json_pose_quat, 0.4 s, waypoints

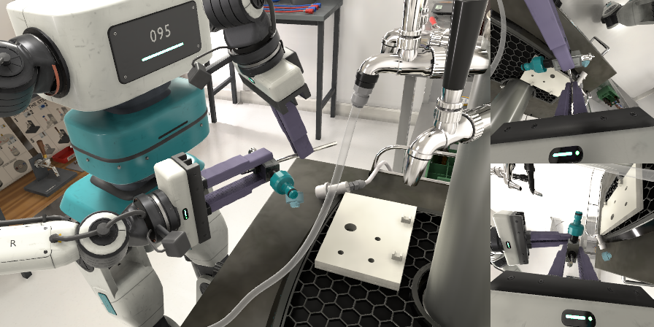R 393 -52 1054, 30 95 0, 1 0 -100, 26. L 426 10 1066, 18 33 -93, -88 48 1, 5. Base. Camera 729 -500 1417, -54 65 -54, 80 60 -7
{"right": {"position": [0.393, -0.052, 1.054], "rotation": [0.699, -0.699, 0.105, -0.108], "gripper": 0.026}, "left": {"position": [0.426, 0.010, 1.066], "rotation": [0.164, -0.498, 0.846, 0.101], "gripper": 0.005}, "base": [0.000, 0.000, 0.000]}

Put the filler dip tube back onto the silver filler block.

{"right": {"gripper": 0.000}, "left": {"position": [0.424, 0.006, 1.066], "gripper": 0.000}}
